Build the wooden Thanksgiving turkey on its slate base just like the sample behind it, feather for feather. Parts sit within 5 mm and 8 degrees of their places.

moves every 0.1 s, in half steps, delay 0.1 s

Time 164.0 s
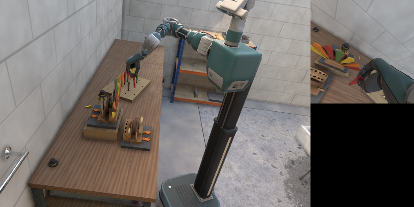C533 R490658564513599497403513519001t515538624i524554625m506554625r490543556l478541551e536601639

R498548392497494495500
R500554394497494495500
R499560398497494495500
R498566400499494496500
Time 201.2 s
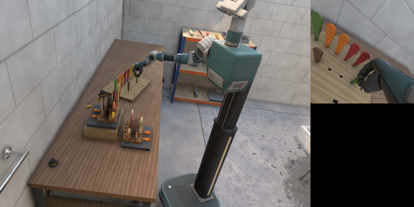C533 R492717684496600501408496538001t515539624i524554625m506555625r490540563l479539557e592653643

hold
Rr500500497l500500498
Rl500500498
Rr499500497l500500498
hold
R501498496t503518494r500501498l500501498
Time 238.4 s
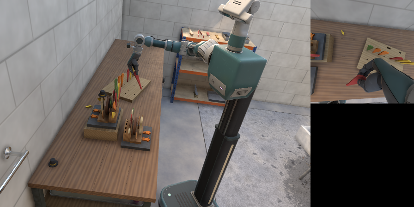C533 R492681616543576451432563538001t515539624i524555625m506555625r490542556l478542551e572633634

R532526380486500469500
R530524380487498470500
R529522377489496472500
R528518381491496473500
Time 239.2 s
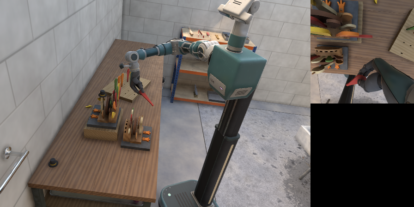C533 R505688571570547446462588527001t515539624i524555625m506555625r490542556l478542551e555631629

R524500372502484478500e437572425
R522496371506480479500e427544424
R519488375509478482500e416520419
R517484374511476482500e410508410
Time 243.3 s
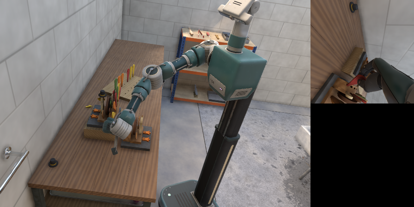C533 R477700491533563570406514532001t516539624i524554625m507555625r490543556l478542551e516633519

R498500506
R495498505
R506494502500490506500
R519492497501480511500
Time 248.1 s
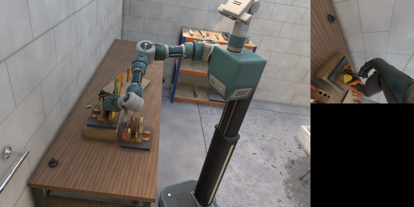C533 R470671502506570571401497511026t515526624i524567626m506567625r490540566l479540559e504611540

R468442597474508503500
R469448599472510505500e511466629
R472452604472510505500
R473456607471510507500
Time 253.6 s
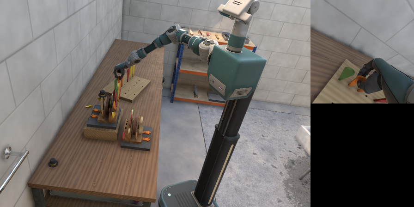C533 R460708650495600500407496538007t515536625i524555625m506559625r490540566l479540559e550610631

Rt500500499i500501500m500495500
Rm500495500
Rt500508498i499496499m500499499
Rt501516496i498491498m500498498r500500498l500500499
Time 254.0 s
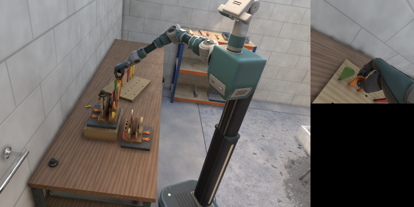C533 R460708650495600500407496538004t515535625i524555626m506554626r490540566l479540559e550610631

Rt502523492i498488496m499494496r500500497l500500497
Rt502522492i497488495m499491495
Rm499490495r500500497l501500498
Rr500500497l501501498
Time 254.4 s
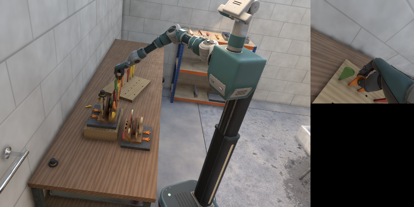C533 R460708650495600500407496538001t515539625i525554626m506555625r490540563l479540557e550610631

Rt503521492i497488495l501501498
Rr500500497l500500498
Rl500500498
Rr500500497l500500498
hold
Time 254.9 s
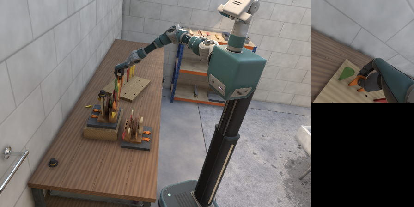C533 R460708650495600500407496538001t515539625i524554626m506555625r491540559l479540553e550610631

R507498496
Rr499501499l500501499
hold
hold
R505462497r500501499l500501499
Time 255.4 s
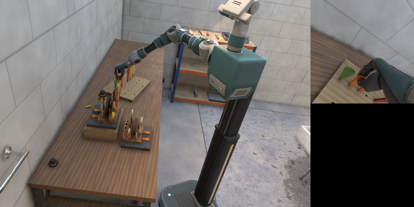C533 R460708650495600500407496538001t515539625i524554626m506555625r490541557l479541552e550610631

R503424495
R503394490499500498500
R501388482500500494500i497487495r500502499
R499384475499502489500
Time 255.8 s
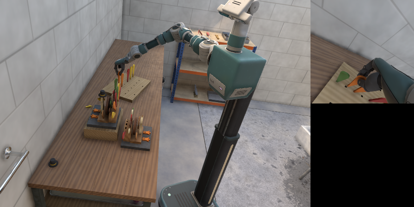C533 R460696649496600500407496538001t515539625i524554626m506555625r490542556l478542551e557606634

R496382468499502487500
R494380461498504485500
R494382453499504481500
R496390439500504475500
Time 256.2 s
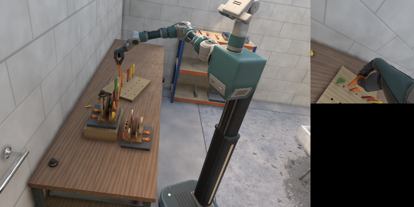C533 R460673644504600499408504539001t515539625i524553626m506555625r490543556l478542551e562604636

R495400426502504469500
R495416410505506466500
R497432396508508463500
R501456382513506460500
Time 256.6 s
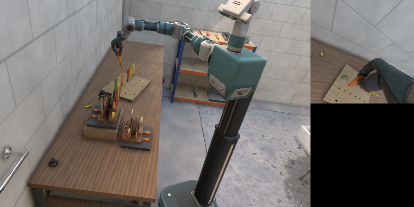C533 R460653630522597500411520542001t515539625i524553626m506555625r490543556l478542551e553604633

R503474374515504459500
R506490371519502462500
R506496369520502464500
R506500369521498468500
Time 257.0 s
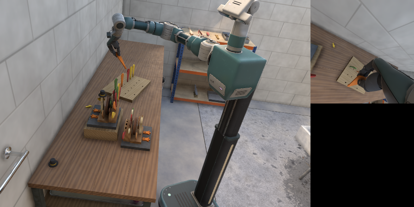C533 R461646607547588508420538547001t515539625i524553626m506555625r490543556l478542551e535605622

R504500369522496473500
R502498370522494479500
R502494370521492483500
R499490371520490489500e441422395
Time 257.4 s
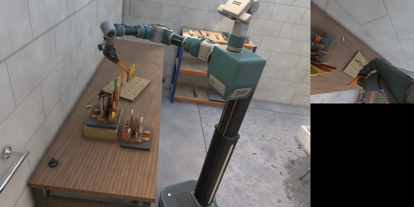C533 R462646582563575522427546552001t515539625i524553626m506555625r490543556l478542551e519605605

R499490373519490491500e450430387
R497490373518490495500e455446376
R495494372516488496500e465456370
R495496372515486500500e474464367
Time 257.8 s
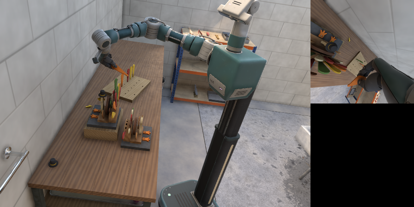C533 R462643557566566536427544553001t515539625i524553626m506555625r490543556l478542551e508591583

R495496374513486499500e484474361
R497502373512486501500e491496363
R497504373510484503500e497516367
R501514374509484505500t504521492i496486494m500491495e504530369
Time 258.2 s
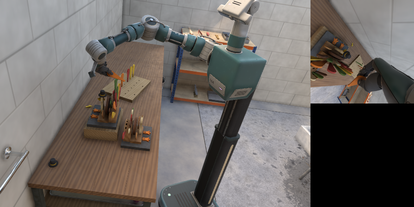C533 R460643532562561549423539550001t515539625i524553626m506555625r490543556l478542551e505585556

R502518376509484505500e515540367
R510530380509484506500e522548371
R515542384508482508500e530560380
R524558395506480508500e533568401
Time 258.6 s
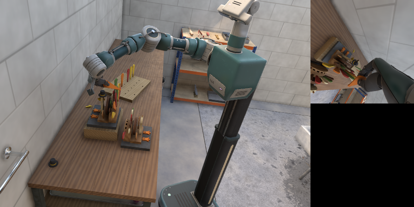C533 R459647507555560559416534543001t515538625i523553626m506555625r490543556l478542551e508592530

R533574409506480508500e530578421
R542592435504482507500e520578456
R548604459504486507500e512584485
R550610483502488507500e503580505
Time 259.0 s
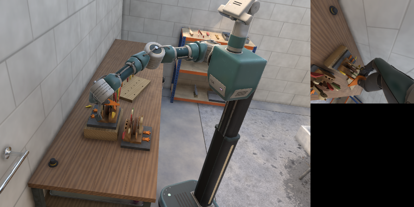C533 R465664488542559569409527532001t515538625i523553626m506555625r490543556l478542551e513610515

R551614497502490507500e504572516
R550614507500490506500e502562515
R546608513501492504500e506558510
R535578518
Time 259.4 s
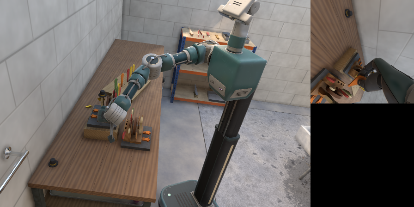C533 R473684488535560572406523527001t515538625i523553626m506555625r490543556l478542551e513620517

R522542518
R511514513
hold
hold
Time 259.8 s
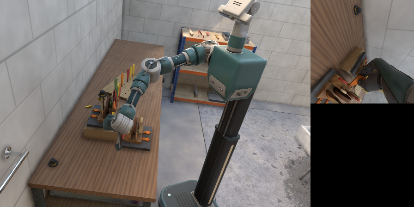C533 R478695491533560573406522525001t515538625i523553626m506555625r490543556l478542551e513626521

hold
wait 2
R502498501
R501498502
R501498504
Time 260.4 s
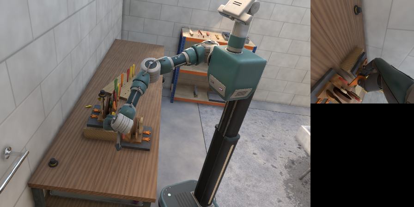C533 R478695491533560573406522525001t515538625i523553626m506555625r490543556l478542551e513626521

hold
hold
hold
R498504506499504502500
R495510511497506503500
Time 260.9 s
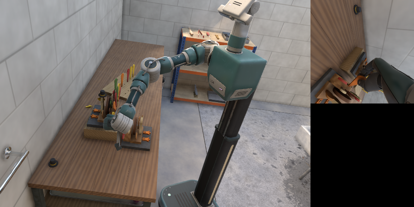C533 R477695492533560573406522525001t515538625i523553626m506555625r490543556l478542551e513626521

R496512514497506503500
R502508509498502501500
R505506505
R503504503
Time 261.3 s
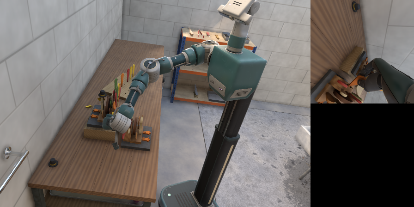C533 R476697494535562571406521528001t515538625i523553626m506555625r490543556l478542551e512627523

R498504501
R496502501
R505502495500492508500
R519500491499486518500
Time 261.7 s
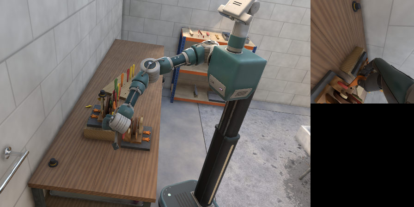C533 R476698494535562571406521528001t515538625i523553626m506555625r490543556l478542551e512627523

R531494494494484523500
R532486503487486524500t505520492m499492496
R534480511484486522500
R535480518482486522500e479472556
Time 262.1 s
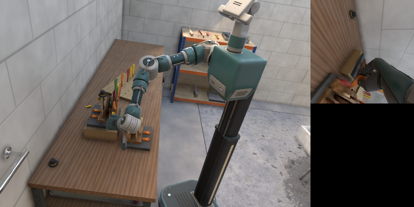C533 R479697493519568571402508518001t515538625i523553626m506555625r490543556l478542551e509625529

R535480518482486520500e483474549
R531484515485488517500e487472532
R523490508
hold
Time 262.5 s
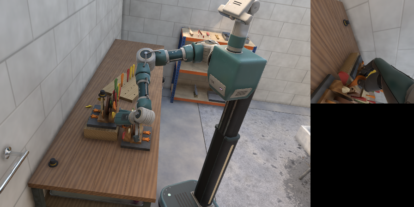C533 R485694497502578563400496508001t515538625i523553626m506555625r490543556l478542551e506620539

hold
R501500498500500500500
hold
R504498501
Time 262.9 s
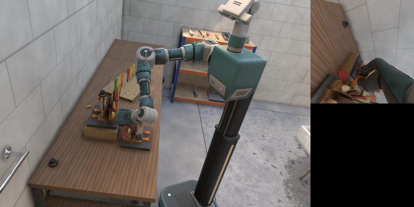C533 R486694497500578562400495507001t515538625i523553626m506555625r490543556l478542551e505619539

hold
hold
hold
R503506505
R503514511t504520493
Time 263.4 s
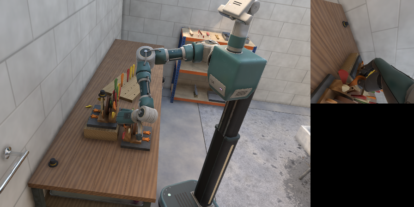C533 R486694497500579562400495507001t515538625i523553626m506555625r490543556l478542551e505619540

R504516516
R503514513t503515495i498489496m500494498
Rt501505498i500496498m500498499
Rt500499500i500501500m500501500
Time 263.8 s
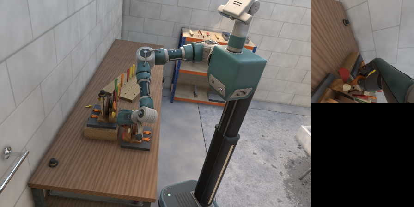C533 R486697500500579562400494507001t515538625i523553626m506555625r490543556l478542551e505620541

Rt500499500i499502500
Rt500499500i500502500m500502500
Rt500498500i499502500m500502500
Rt500495500i500507500m500506500r500499501l500499501
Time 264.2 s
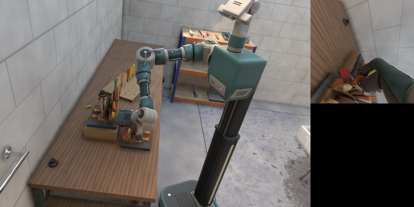C533 R486697500500578562400495507005t515536625i523556626m506556625r490543556l478542551e505620541

Rt500492500i500511500m500509500r500499502
Ri501508499m500507500r500498506l501498505
Rr500499504l500499503
Rr500499506l501498506
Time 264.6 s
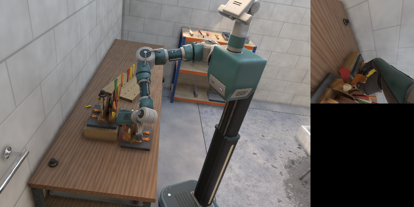C533 R486697500500578562400495507021t514529625i523565626m506565625r490542558l478541553e505620541

Rt501500499r500499505
Rl501499504
hold
Rr500500501
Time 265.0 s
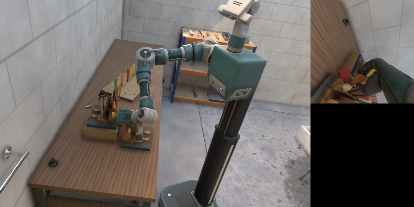C533 R486697500500578562400495507022t515528624i524566625m506566625r490540566l479539559e505620541

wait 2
R503476482
R503450468e499472479
R501418459e498436470
R498398462501498502500e498420470
R494382467501498504500e498420483
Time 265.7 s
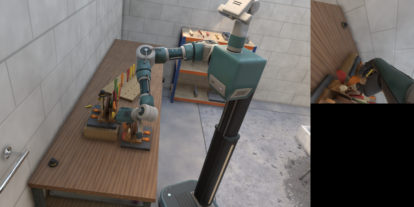C533 R486688495500579562400495507022t515528624i524566625m506566625r490540566l479539559e505615538

R493380471500496506500e503414488
R489376480500496506500e507406489
R489378489502494509500e511406499
R485376502504494509500e516400510
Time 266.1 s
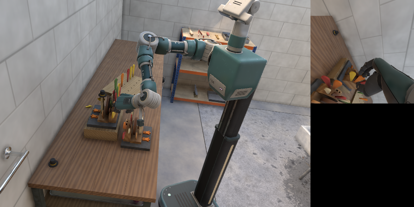C533 R484665490495578562401491504022t515528624i524566625m506566625r490540566l479539559e505597535

R487392517504494509500e518408519
R498462524501498502500e513440512
R514540525500502494500e501494502
R522578516499508487500e491534494
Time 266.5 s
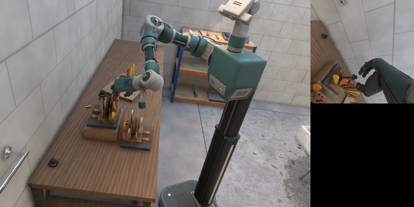C533 R481646492489577562401486501022t515528624i524566625m506566625r490540566l479539559e508579538

R524574511499510487500e489544495
R521548506498508491500
R517524505497504495500
R510504503499502498500
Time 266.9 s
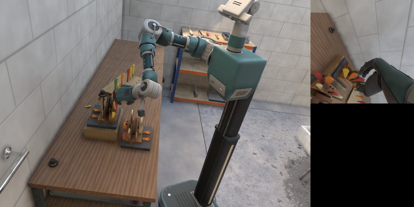C533 R485660495499578563400494506022t515528624i524566625m506566625r490540566l479539559e507585538

R506500502
hold
hold
hold
hold
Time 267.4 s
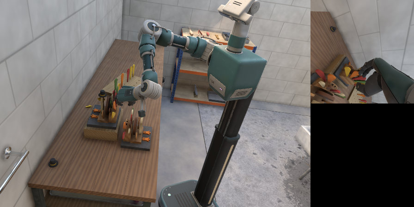C533 R486661496500578562400495507022t515528624i524566625m506566625r490540566l479539559e507586538

hold
B498495500
B494487500
B489476500
B484467499
B480459499
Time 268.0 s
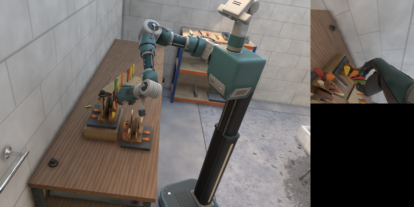C533 R486661499500578562400495507022t515528624i524566625m506566625r490540566l479539559e507586543

B477452499
R502500501 B475447499
B474444499
B473443499
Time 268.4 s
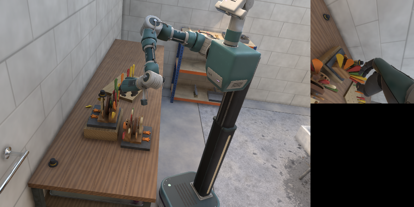C533 R488660521500578562400495507022t515528624i524566625m506566625r490540566l479539559e508586563

B473444499
B474446499
B476450499
B479455500
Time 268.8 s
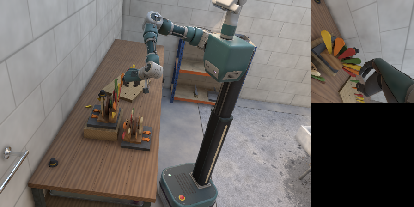C533 R489661547500579562400495507022t515528624i524566625m506566625r490540566l479539559e510586588

B483463500
B487472500
B491481499
B495491500
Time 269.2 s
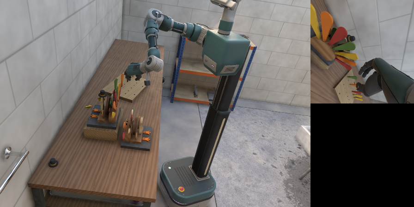C533 R490661564501579562400495507022t515528624i524566625m506566625r490540566l479539559e511586605

hold
hold
hold
hold
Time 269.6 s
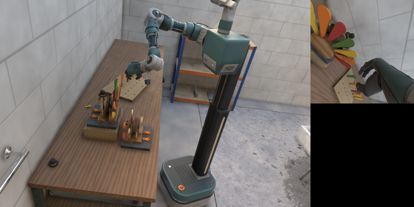C533 R490661566501578562400495507022t515528624i524566625m506566625r490540566l479539559e511586608

hold
hold
hold
hold
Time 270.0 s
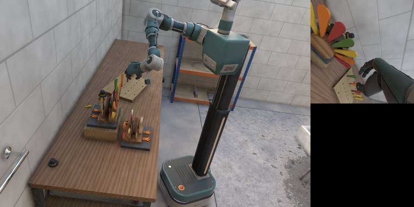C533 R490661567501579562400495507022t515528624i524566625m506566625r490540566l479539559e511586609

R513484483495500495500t500498500i500502500m500502500
R526470466490500485500
R550468447481502472500
R568478440474504460500e502490499
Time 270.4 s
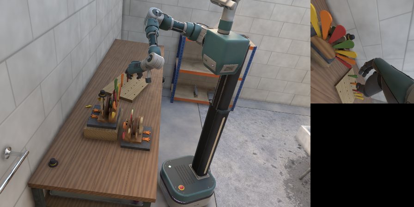C533 R492658563504580559400500507025t515527624i524567625m506567625r490540566l479539559e511585609

R581494445466508449500e500494508
R585504455461512444500e492512529
R577518475457518443500e482540557
R564526494457524445500e481554580
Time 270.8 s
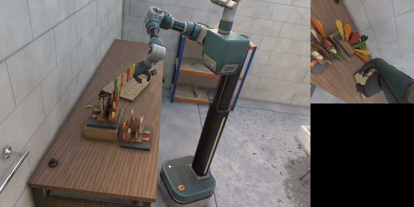C533 R508656552533585541406533508026t515526624i524568625m506568625r490540566l479539559e511585611

R547536519458532447500e483574603
R531546537459538452500e491590626
R512556563460546458500e507588651
R497566586464550465500e527574661
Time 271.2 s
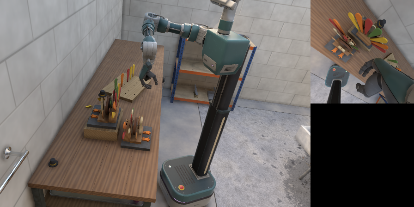C533 R519664554570572502429569511026t515526624i524568625m506568625r490540566l479539559e508602637

R487568602471550476500
R481566609479544486500
R477560610486540496500
R476556612491534502500
